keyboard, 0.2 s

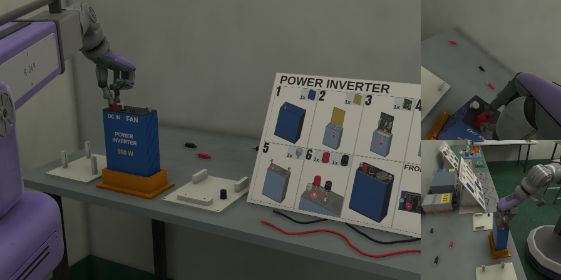R -241 315 1376, 0 100 0, 57 0 83, 0, tips 13 36 122, 17 59 122, 6 35 82, -9 30 76, -17 31 65. Base. Camera 535, -1 29 96, 100 2 0

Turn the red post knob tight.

> z2 thumb -2 -11 2 index -2 11 2
